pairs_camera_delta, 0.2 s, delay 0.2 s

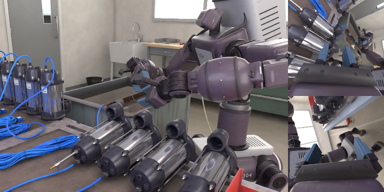R -11 -68 1433, 29 72 -63, -44 69 58, 94. L 5 4 927, -60 23 77, 33 -81 49, 41. Camera 573, 3 -96 -28

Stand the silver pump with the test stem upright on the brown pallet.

R: position x=+3 y=+12 z=-30 rotation rx=+6.6 ry=+15.1 rz=-7.6 | L: position x=-47 y=+35 z=-20 rotation rx=+23.2 ry=+1.0 rz=+14.6
